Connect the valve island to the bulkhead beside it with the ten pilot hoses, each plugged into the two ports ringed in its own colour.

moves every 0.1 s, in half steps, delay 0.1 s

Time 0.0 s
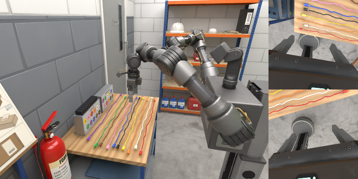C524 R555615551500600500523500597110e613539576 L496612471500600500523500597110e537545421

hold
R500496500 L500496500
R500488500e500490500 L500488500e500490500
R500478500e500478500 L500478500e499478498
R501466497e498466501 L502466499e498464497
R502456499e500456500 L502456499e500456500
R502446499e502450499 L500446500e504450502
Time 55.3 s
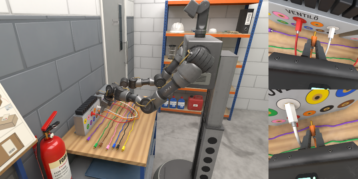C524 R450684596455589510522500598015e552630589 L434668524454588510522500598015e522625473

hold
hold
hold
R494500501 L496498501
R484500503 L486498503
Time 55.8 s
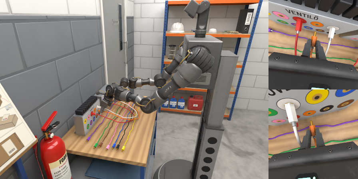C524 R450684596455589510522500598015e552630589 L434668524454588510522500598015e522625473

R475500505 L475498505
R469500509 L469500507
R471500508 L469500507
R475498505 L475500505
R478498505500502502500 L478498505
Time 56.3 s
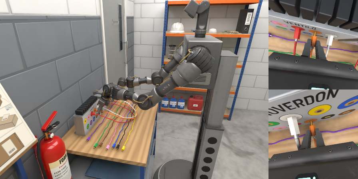C524 R444684597455589510521500598015e546625589 L428668526455589510522500598015e518620476

R475500507 L477500505503500503500
R471500508 L471500506
R465500509501500504500 L469500507
R465500509 L465500507501500506500
R461500510503502505500 L461500508
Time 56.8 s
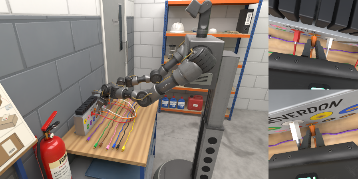C524 R442684598455589510521500598015e542621589 L426668526455589510522500598015e515617479

R457500511504502507500 L459500509
R455500512502502510500 L457500509
R455500512 L461500508
L459500509504500509500
L457500509
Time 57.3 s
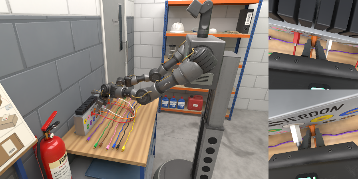C524 R441684598455589510522500598015e539618589 L425668526455589510522500598015e513614480

R459500511
hold
hold
hold
R473500508 L471500506501500506500
R485500505501502506500 L484500503
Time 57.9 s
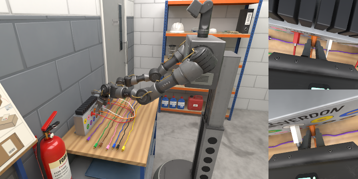C524 R441684598455589510522500598015e538618589 L425668526455589510522500598015e513614480

R496500501501502504500 L496500501501500504500
R506500499500502502500 L506500499502500502500
R506500499 L508498498
hold
hold
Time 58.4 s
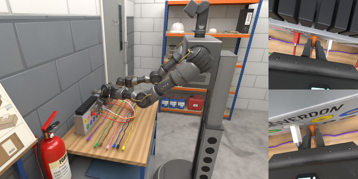C524 R441684598454588510522500598015e543623589 L425668526454588511522500598015e516618478

hold
R504496499500500500500 L504496499 B500500500
hold
hold
hold
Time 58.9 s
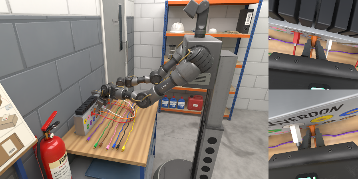C524 R441684598454588510522500598015e543622589 L425668526454588511522500598015e515618478

R502498500 L502498500
hold
hold
hold
R502498500500500500510 L502498500500500500510
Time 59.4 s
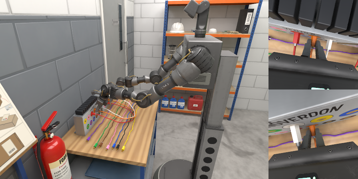C524 R441684598454588510522500598015e543622589 L425668526454588511522500598015e515618478

R502498500500500500507 L502498500500500500507
hold
hold
R505496495 L505498497
R523488491 L525490493
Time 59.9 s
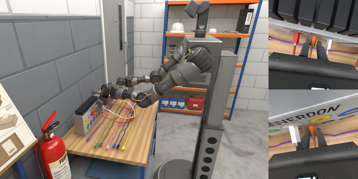C524 R441683598454588510522501598022e543622589 L425668526454588511522500597022e515618478

R545478488502502500500 L545480488500498500500
R563460489502508500500 L559470481500490500500
R567442490502516502505 L561466477500480500505
R560432495500528502500 L555472478500472500500
R551434501500536500500 L544482476500466500500
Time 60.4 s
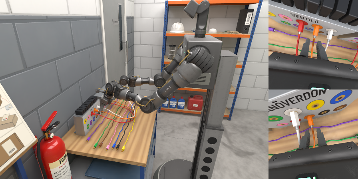C524 R451677596455588513527500596022e553630590 L435663523454588508516499599022e522626473

R547444510500538500500 L537492472500464500500
R550458514498540502500 L537498463500462500500
R553474519498540502500 L539502455502460502500
R556488523499538504500 L540506447503460503500
R557500529499538504500 L538512439503460503500
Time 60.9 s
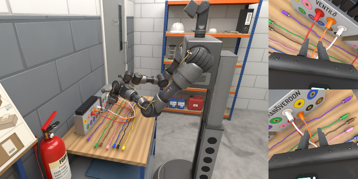C524 R463665598460588525555501583027e559633599 L445661515453588494486499599027e523628463

R558510531497538507500 L537518435503462503500
R558514533497538507500 L539520432505460505500
R560516532497538507500 L539520432505462505500
R562514534499538504500 L538518431505460505500
R562514534499538504500 L538518431503460505500
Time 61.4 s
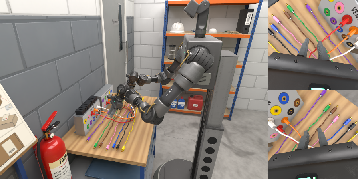C524 R477666606465586536578506562027e566632613 L454665500453586482455494589027e524629448

R560516532499538506500 L539520432503460505500
R560516532497540507500 L539520432503462503500
R560516532497540507500 L539520432505462503500
R560514532497538507500 L539518432505462503500
R562518532497538507500 L541520432505460505500
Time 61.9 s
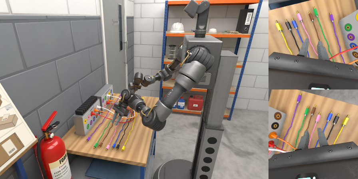C524 R492670613473585545594512534027e571627626 L464669483457585470429488569027e524627434

R560518530497536505500 L541522434505460505500
R562522530497538505500 L541524434505462503500
R560524530497538505500 L539526434505462503500
R562530530497538505500 L539530434505462503500
R559532528495536505500 L540534438507464503500
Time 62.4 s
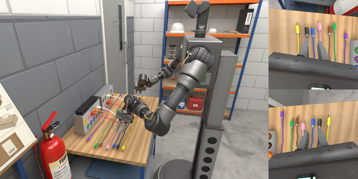C524 R507675621484585549598517502027e577625634 L473675467465586462411483542027e527626423

R550530522495530505500 L532528448507470503500
R536522517497522505500 L525522462505478503500
R521512510 L514512479502488502500
R507506505500504500500
hold
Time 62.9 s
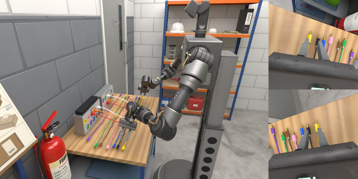C524 R518681626492586550596521480027e583626636 L481681456472587458404479520027e533627416

hold
L500502500
R500508500499500494500 L500510498497500495500
R501518504497502486500 L499520496495500487500
R501530506495502478500 L499530494495500478500
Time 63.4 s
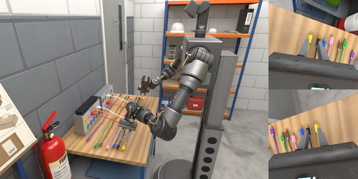C524 R518682626493587550596519480027e583626635 L480682456473587458404481520027e534628417

R502536508495502475500 L498538490495500475500
R501538506495502478500 L498538492495500477500
R503534503497502484500 L501536494496502482500
R502530502 L502532498
R502526500499500496500 L502528500
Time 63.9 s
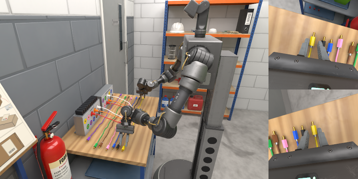C524 R518690628509588546597502477027e581632625 L480690454489588454402499521027e537633426

R500518500 L500516500498500500500
R500508500 L500506500
hold
hold
R500500500500500500473 L500500500500500500473
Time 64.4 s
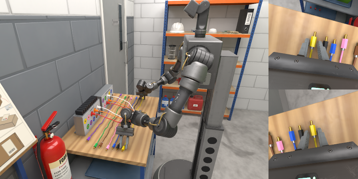C524 R518694628511588546597500478027e581634622 L480694454490588453402500521027e538634428

hold
hold
hold
hold
hold
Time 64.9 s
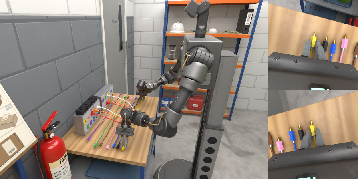C524 R518694628511588546597500478015e581634622 L480694454490588453402500521015e538634428

R498480498501494506500 L498482502501506506500
R493462495504486511500 L495462507502512512500
R488440492506478517500 L492440512504520518500
R485432487506472519500 L489432517502528520500
R472434483505468515500 L478434521501534516500
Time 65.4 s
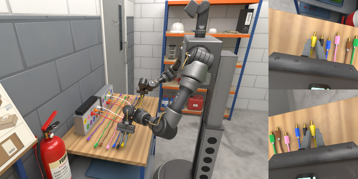C524 R516686627499587549599508488015e582631628 L479686456478587456405492530015e536632423

R459446480504464509500 L466448524500538510500
R446462477503462503500 L457462528499538504500
R438472476502460500500 L449472529498540500500
R435478475501458496500 L447478532498540498500
R435480475501458496500 L447480532495540497500
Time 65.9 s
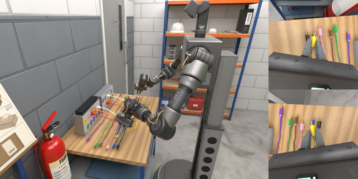C524 R505675622479586547597513519015e580626634 L470675462461586466420487559015e532627418

R437482474503460495500 L447482532495540497500
R435484475503460495500 L445482532495540497500
R433482473503460495500 L445484532497540497500
R435484473501460496500 L445482532495540497500
R435482473501458496500 L447482532495542497500
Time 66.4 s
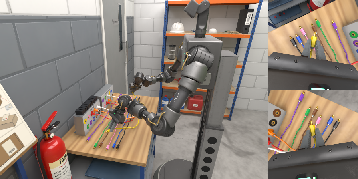C524 R489671615468586540586508551015e576632623 L457671470454586478444491582015e535632427

R437482474503458495500 L449482531495542497500
R437482473503460495500 L449482531497540497500
R435482473503460495500 L447482532495540497500
R435484473501460496500 L447482532495540497500
R435482473502460498500 L447482532495540497500
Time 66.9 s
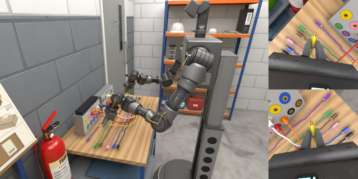C524 R473666609460587529564504577015e570636607 L444667477451587491475496597015e536636443

R439482472502460498500 L449482531498540498500
R439484472503460495500 L449484531498540498500
R438492478503460495500 L451492531497538497500
R439502482502462498500 L449500529498536498500
R448518488500468500500 L456518522498532498500
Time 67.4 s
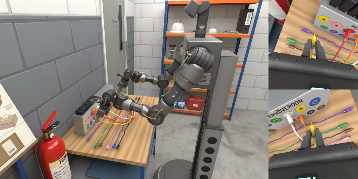C524 R458663603456588516535500594015e559633594 L432664485453588504508499600015e530634458

R462530496500478500500 L464530514498524500500
R480524500500488500500 L481524508500512500500
hold
L500500500
hold
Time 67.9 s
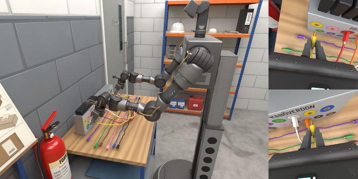C524 R451668602454588509521501598015e553630589 L425668488454588510521500598015e525630462

hold
hold
R495500503 L494500501
R485498505 L486498503
R475498507502502500500 L477498505
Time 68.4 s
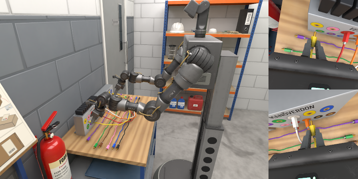C524 R451668602454588510521500598015e553630589 L425668488454588510521500598015e525630462

R469500507 L471500506
R469500507 L469500507500502502500
R473500506 L473500506
R477498505 L477498505
R477498507 L474498503
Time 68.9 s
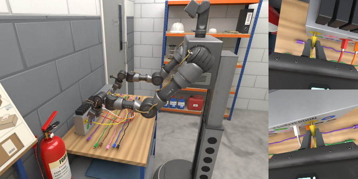C524 R445668603455589510522500598015e547625590 L419668489454588511522500597015e519625464

R471498508501500504500 L473498506499498504500
R469498509 L471498506
R465500509502500508500 L465498507
R461500510 L460498506504500507500
R459500511 L459500509
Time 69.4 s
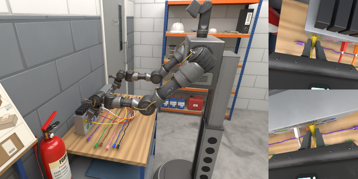C524 R443668604456589510522500598015e543622590 L417668490455589510522501598015e516622464

R457500511502502510500 L463498508
L461500508
R461500510 L458500507502500510500
R459498511 L457498507
R457498511
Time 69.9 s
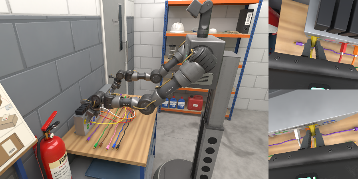C524 R442668604456589510522500598015e542621590 L417668490455589510522500598015e514620465

L455498508
hold
hold
R471498508 L470498504502500508500
R485498505501500506500 L484498501
R497498503 L498498498501500506500
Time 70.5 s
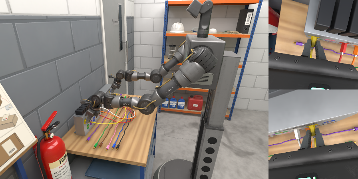C524 R442668604456589510522500598015e542621590 L417668490455589510522500598015e514621465

R506498501500500502500 L508498498501500504500
R508498500 L508498498
L508498498
hold
hold
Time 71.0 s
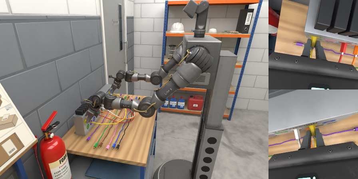C524 R442668604455589510521500598015e545624590 L417668490454588510522500598015e518624464

R504496499500500500500 L504496499 B500500500
hold
hold
hold
R502498500 L502498500
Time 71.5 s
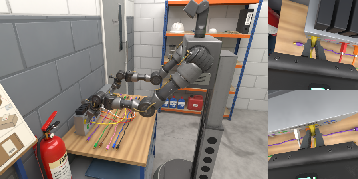C524 R442668604455589510521500598015e545624590 L417668490454588510522500598015e518624464

hold
hold
hold
R502498500500500500510 L502498500500500500510
R502498500500500500507 L502498500500500500507
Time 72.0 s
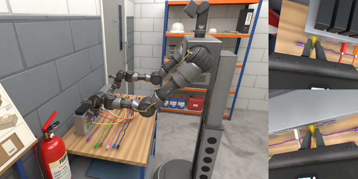C524 R442668604455589510521500598015e545624590 L417668490454588510522500598015e517624464

hold
hold
R506498499 L506498499
R523490495500502500500 L523490495
R543480493500504500500 L545480488500496500500
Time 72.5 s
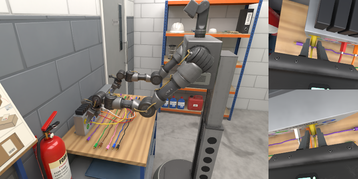C524 R443668604455589510522500598022e545624590 L417668489454588510522500598022e518624464

R562470493500512500500 L560470483500488500500
R566466494500520500505 L563466478500480500505
R561474497500530500500 L556472476500470500500
R551484501500534500500 L546482476500464500500
R542492507500536502500 L540494477502460500500
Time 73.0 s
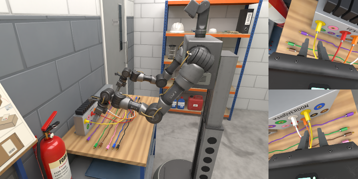C524 R457661603456588517536500593027e555631592 L431661485452588503507500600027e527632459

R541498512498536502500 L536500478502460502500
R545502517499538504500 L538504478502462502500
R547506521497540505500 L538506476503462503500
R550510524497540505500 L538510476505462503500
R548514525497538505500 L536512476505462503500
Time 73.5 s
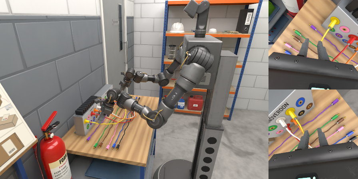C524 R468661606461587529564503577027e561632604 L440661479452587489474498597027e530634447

R549516526499538506500 L536514476505464503500
R549516526499538506500 L536516476505462505500
R549516528497538507500 L538516476505462505500
R549516526497538507500 L537516474505462505500
R549516526497538507500 L537516474505462505500
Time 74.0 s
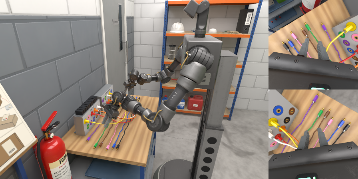C524 R480665612467586539584508553027e566630616 L449665473454586478446492583027e530632436

R549516526499540506500 L539518473505460503500
R549516526499540506500 L538516476505462503500
R549518526499540504500 L538516478505462505500
R551520526497538505500 L538518478503462505500
R550522524497538505500 L538520478505462503500
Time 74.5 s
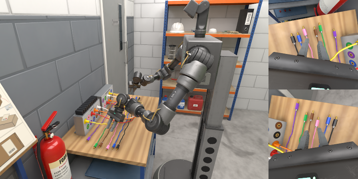C524 R491669619477585548597513522027e569626626 L458669467459585467422486561027e527628427

R550524524497538503500 L538524476505462503500
R548528523496536501500 L540528477507462503500
R548534523496536499500 L540536475507462503500
R547540521496534499500 L538538478507464503500
R541536518496530499500 L531536483505470503500
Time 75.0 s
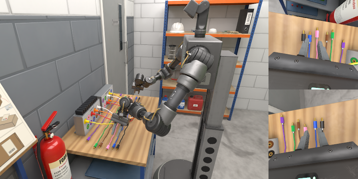C524 R503676624491586550598515491027e573626630 L468676461468586460407481533027e528627424

R532528514496522499500 L524526489505478503500
R516514507498512498500 L513516493
L505506497502496500500
R500500500
hold
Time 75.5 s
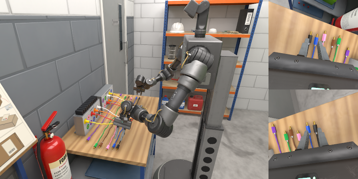C524 R509681627498587549597514478027e575628629 L472681459472587458404479520027e530629423

L500500500500500500486
L501506504499500496500
L502516508498500488500
L502526512493500479500
L503534516492502473500
L503536516493502475500
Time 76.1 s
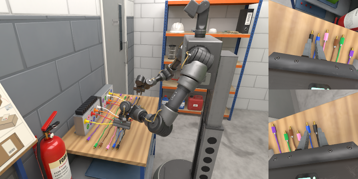C524 R509681627498587549597514478027e575628629 L472684460479588457403486520013e531630428

L505534513496500482500
L504532507498500490500
L502532502
L500526498
L500514500
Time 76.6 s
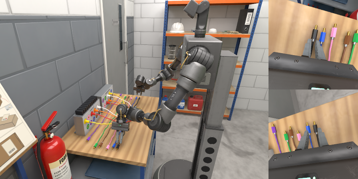C524 R509681627498587549597514478027e575628629 L472692463491588454402501521013e532634438

hold
hold
L500498500500500500487
hold
hold
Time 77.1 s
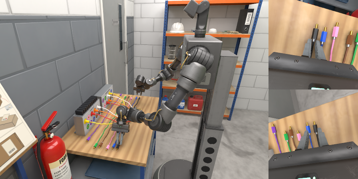C524 R509681627498587549597514478027e575628629 L472694463490588454402500521013e532634439

L500500498
hold
hold
L502500500
L510500498
L516500497
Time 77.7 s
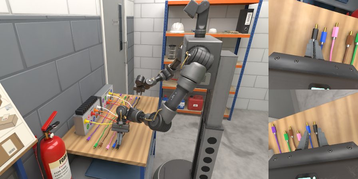C524 R509681627498587549597514478027e575628629 L472694463490588454402500521004e532634439

L514500497
L506500501500500500523
L502500500
hold
hold
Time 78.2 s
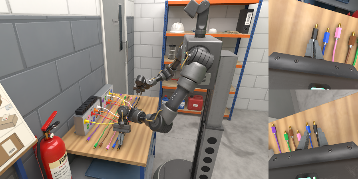C524 R509681627498587549597514478027e575628629 L475694462490588454402500521007e533634438

hold
hold
L500500498
L498496488
L495496478
L494498473
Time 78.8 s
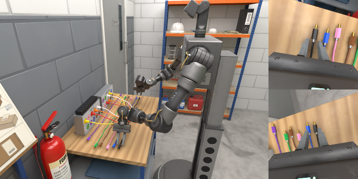C524 R509681627498587549597514478027e575628629 L474693462490588454402500521027e533634437

L495504475
L497504484
hold
hold
R500504500 L500498500
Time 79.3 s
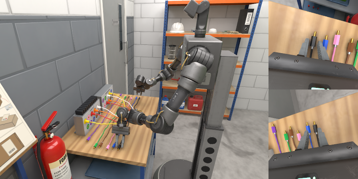C524 R509681627498587549597514478027e575628629 L473694457490588454402500521027e534634435

R500518502498500492500 L500498500500498502500
R503534505497500484500
R504544507496498480500
R504548507494498483500 L500500498500498500500
R503544503496498489500
